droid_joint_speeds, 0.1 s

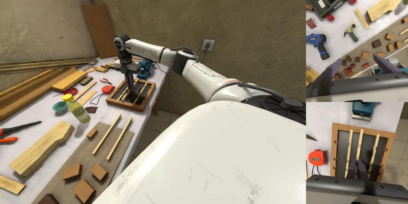R joints 81 40 -71 60 -103 98 83, 587 -348 59, 0 0 -100, -90 -43 0, 9. L joints 116 74 -84 120 113 -112 51, 330 330 226, 0 0 -100, 0 -100 0, 128. Torso joints 360. Base. Camera 125 -59 461, 48 -51 -71, -73 -68 0

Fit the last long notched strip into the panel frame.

[-0.02, -0.01, -0.01, 0.00, -0.01, -0.02, 0.01, 1.00, 0.00, 0.00, 0.00, 0.00, 0.00, 0.00, 0.00, 0.00, 0.000, 0.000, 0.000, 0.00]
